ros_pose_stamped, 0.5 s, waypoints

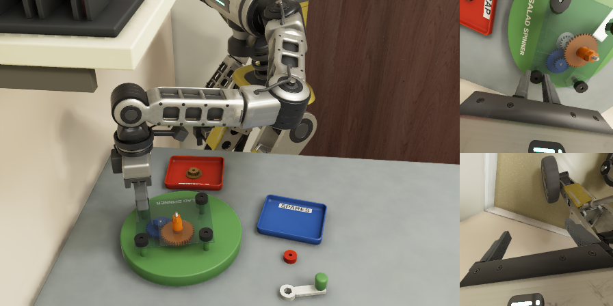R 42 -272 459, 0 0 -100, 0 100 0, 110. L 486 425 919, 0 0 -100, 30 95 0, 24. Base. Camera 661 1136 1532, -37 -73 -58, -89 45 0
right_pose: {position: {x: 0.0419, y: -0.2716, z: 0.4590}, orientation: {x: 0.000, y: 1.000, z: 0.001, w: 0.000}}
right_gripper: {position: 0.1100}
left_pose: {position: {x: 0.4863, y: 0.4252, z: 0.9187}, orientation: {x: -0.151, y: -0.988, z: 0.001, w: 0.001}}
left_gripper: {position: 0.0241}
base: {forward: 0.0000, left: 0.0000, turn_left: 0.000}

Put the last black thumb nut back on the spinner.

right_pose: {position: {x: 0.0420, y: -0.2714, z: 0.4590}, orientation: {x: -0.001, y: 1.000, z: 0.001, w: 0.001}}
left_pose: {position: {x: 0.4874, y: 0.4246, z: 0.9171}, orientation: {x: -0.666, y: -0.746, z: -0.001, w: 0.002}}
left_gripper: {position: 0.0003}
base: {forward: -0.0003, left: 0.0000, turn_left: 0.000}
